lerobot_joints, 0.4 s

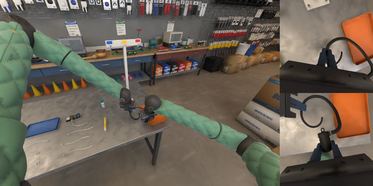R joints 58 24 -71 120 -128 96 47, 619 93 105, 24 19 -95, 62 -79 0, 31. L joints -59 141 32 122 -113 41 90, 698 230 82, 32 -4 -95, 2 -100 5, 7. Torso joints 700. Camera 150 23 657, 80 19 -57, 23 -97 0
{"right_j1.pos": 57.5, "right_j2.pos": 23.5, "right_j3.pos": -70.8, "right_j4.pos": 120.4, "right_j5.pos": -128.3, "right_j6.pos": 95.9, "right_j7.pos": 46.6, "right_grip.pos": 28, "left_j1.pos": -59.1, "left_j2.pos": 141.2, "left_j3.pos": 32.0, "left_j4.pos": 122.0, "left_j5.pos": -112.9, "left_j6.pos": 40.7, "left_j7.pos": 90.5, "left_grip.pos": 7, "t1.pos": 700.2}

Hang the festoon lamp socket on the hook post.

{"right_j1.pos": 62.0, "right_j2.pos": 23.1, "right_j3.pos": -65.2, "right_j4.pos": 121.1, "right_j5.pos": -128.4, "right_j6.pos": 94.9, "right_j7.pos": 48.1, "right_grip.pos": 23, "left_j1.pos": -52.7, "left_j2.pos": 137.5, "left_j3.pos": 31.0, "left_j4.pos": 122.7, "left_j5.pos": -112.7, "left_j6.pos": 30.9, "left_j7.pos": 74.6, "left_grip.pos": 4, "t1.pos": 699.3}
